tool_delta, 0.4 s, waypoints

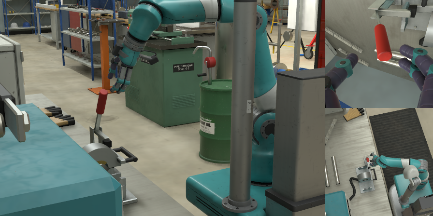R -139 269 1331, -46 84 27, 30 44 -84, 50, tips 0 -33 122, 10 31 123, -10 31 123. Camera 1433, 0 25 97, 100 1 0

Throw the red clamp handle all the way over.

R489502539501494487501t500500500i500501500m500501500
